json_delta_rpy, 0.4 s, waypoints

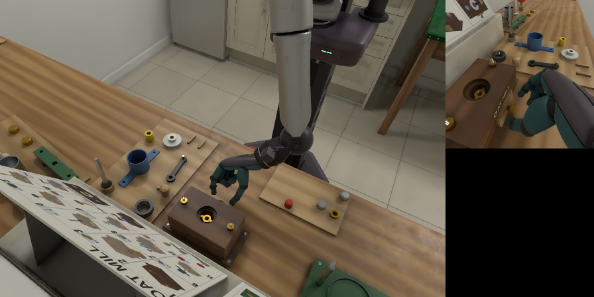R 612 27 55, 58 0 -82, 0 -100 0, 25, tips 16 19 124, 15 75 125, 6 43 74, -10 40 66, -21 39 59. Base. Camera 1005 242 730, -58 -33 -74, -52 85 3

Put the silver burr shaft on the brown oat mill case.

{"arm": {"position": {"x": -0.2, "y": -54.4, "z": 61.4}, "rotation": {"roll": -0.1, "pitch": 1.9, "yaw": 1.6}, "grip": 0.14, "thumb": {"thumb_x": -0.3, "thumb_y": 11.6, "thumb_z": -2.0}, "index": {"index_x": 1.1, "index_y": -11.3, "index_z": -1.1}, "middle": {"middle_x": 0.0, "middle_y": 0.0, "middle_z": -1.1}, "ring": {"ring_x": 0.0, "ring_y": 0.0, "ring_z": -1.0}, "little": {"little_x": 0.0, "little_y": 0.0, "little_z": -1.0}}, "base": {"forward": 0.1, "left": 0.0, "turn_left": 0.0}}
